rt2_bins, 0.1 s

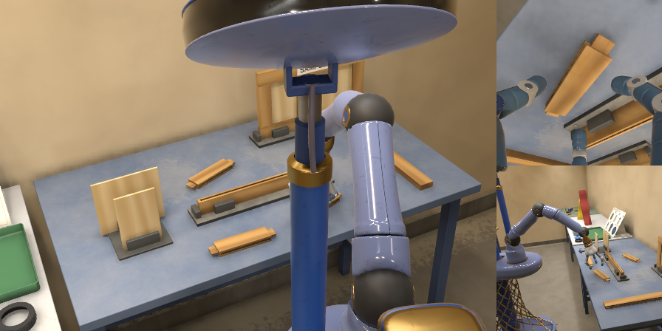R 666 14 86, 27 1 -96, 75 63 22, 78, tips 0 -47 147, 40 23 147, -41 24 147. Base. Camera -730 265 1106, 84 -4 -55, -8 -100 -5

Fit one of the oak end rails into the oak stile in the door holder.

0 130 127 127 127 129 128 114 128 128 128 128 128 128 128 128 128 128 128 128
